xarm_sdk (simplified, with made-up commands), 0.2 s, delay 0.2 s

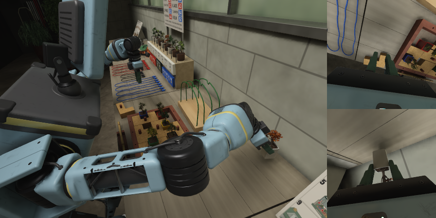R 771 -256 92, 61 -19 -77, 30 95 0, 42. L 407 360 190, 0 -2 -100, 13 -99 2, 23. Base. Camera 293 -581 601, 21 80 -56, 95 -31 -8
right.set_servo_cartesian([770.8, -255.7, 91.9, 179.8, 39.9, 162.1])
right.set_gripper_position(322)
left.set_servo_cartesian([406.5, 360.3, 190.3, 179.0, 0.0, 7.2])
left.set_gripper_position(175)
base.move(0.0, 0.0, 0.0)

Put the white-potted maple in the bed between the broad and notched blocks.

right.set_servo_cartesian([770.4, -255.9, 103.7, 179.9, 39.9, 162.1])
right.set_gripper_position(245)
left.set_servo_cartesian([406.5, 360.3, 190.2, 179.0, 0.0, 7.2])
base.move(-0.1, 0.2, 0.0)
